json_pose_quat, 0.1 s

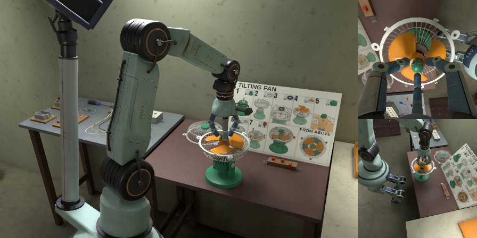R 386 -48 191, 0 0 -100, -92 39 0, 39, tips 0 -27 146, 24 14 147, -23 14 146. Base. Camera -505 -633 797, 66 60 -45, 65 -76 -5
{"arm": {"position": [0.386, -0.048, 0.191], "rotation": [0.001, 0.553, -0.833, -0.002], "gripper": 0.039, "thumb": [0.000, -0.027, 0.146], "index": [0.024, 0.014, 0.147], "middle": [-0.023, 0.014, 0.146]}, "base": [0.000, 0.000, 0.000]}

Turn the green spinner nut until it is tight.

{"arm": {"gripper": 0.027, "thumb": [0.000, -0.017, 0.146], "index": [0.015, 0.009, 0.147], "middle": [-0.015, 0.009, 0.146]}}
